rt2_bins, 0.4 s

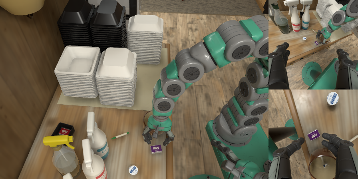R 446 -141 84, 4 18 -98, 92 -39 -4, 47, tips 0 -33 145, 12 32 146, -12 31 147. L 381 73 338, 43 -58 -69, -64 -73 22, 126, tips 0 75 145, 12 -74 147, -12 -74 147. Camera 591 265 911, -8 -64 -76, -99 12 0

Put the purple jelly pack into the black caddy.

0 129 118 130 136 122 182 159 128 128 128 128 128 128 128 128 128 128 128 128 128 128 128 0 128 128 128 128 128 128 128 128 128
